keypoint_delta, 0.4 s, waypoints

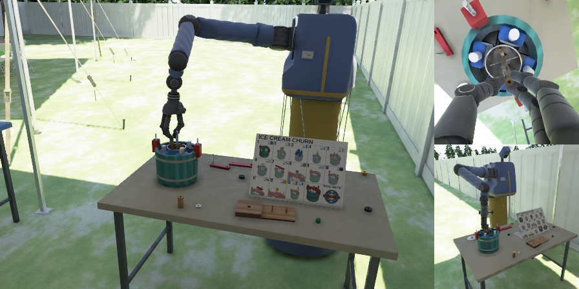R -214 586 1712, -6 100 -1, -73 -5 -68, 3, tips 0 -13 176, 15 15 178, -15 9 178. Base. Camera 822, 0 35 94, 100 -1 0

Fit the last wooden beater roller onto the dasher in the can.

R499529501497499497503499503t500506498i500489496m500501500 B500500500
